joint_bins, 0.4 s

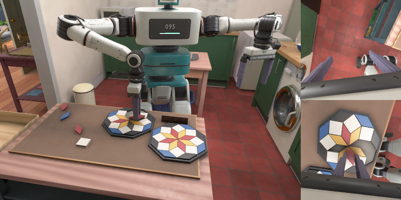R joints 100 43 -115 116 -92 71 -4, 395 -177 46, 0 0 -100, -97 24 0, 28. L joints 117 81 -108 123 -82 95 -127, 350 360 166, 0 0 -100, 20 -98 0, 128. Torso joints 252. Base. Camera 1180 -199 545, -88 9 -48, 10 100 1

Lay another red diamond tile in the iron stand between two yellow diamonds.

127 125 129 126 130 129 131 45 128 128 128 128 128 128 128 255 128 128 128 128
